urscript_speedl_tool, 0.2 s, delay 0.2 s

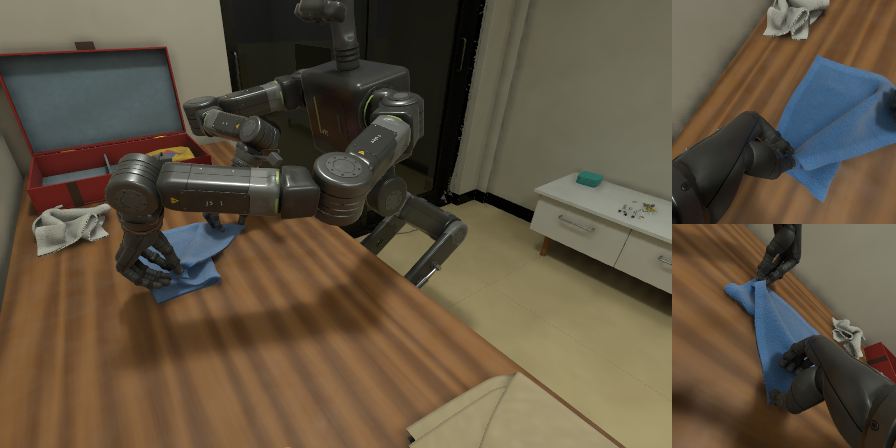R -255 446 767, -2 100 -1, -79 -2 -61, 36, tips 15 21 125, 21 73 126, 4 72 125, -13 73 121, -28 74 109. L -316 428 558, 36 90 24, 93 -35 -9, 2, tips 15 -34 126, 21 -50 125, 4 -52 125, -12 -47 121, -27 -49 109. Base. Camera 471, 0 51 86, 100 0 0

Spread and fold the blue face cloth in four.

speedl(in_tool([-0.001, -0.003, 0.009, 0.00, 0.00, 0.00]), a=5) # right
rq_move(157) # right
set_thumb([0.000, 0.000, 0.000]) # right
set_index([0.000, 0.000, 0.000]) # right
set_middle([0.000, 0.000, 0.000]) # right
set_ring([0.000, 0.000, 0.000]) # right
set_little([0.000, 0.000, 0.000]) # right
speedl(in_tool([0.000, 0.000, 0.000, 0.00, 0.00, 0.00]), a=5) # left
rq_move(255) # left
set_thumb([0.000, 0.000, 0.000]) # left
set_index([0.000, 0.000, 0.000]) # left
set_middle([0.000, 0.000, 0.000]) # left
set_ring([0.000, 0.000, 0.000]) # left
set_little([0.000, 0.000, 0.000]) # left
set_base([0.000, 0.000, 0.00])
